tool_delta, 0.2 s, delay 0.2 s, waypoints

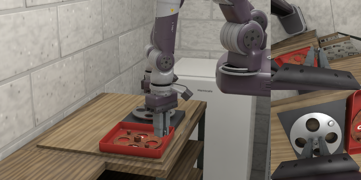R 67 531 1592, 1 100 0, -32 0 -95, 24. L 75 478 1208, 1 100 0, -72 0 -69, 16. Base. Camera 601, 0 27 96, 100 1 0

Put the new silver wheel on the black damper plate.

R499500517500500500526 L450454501499501501484 B500500500
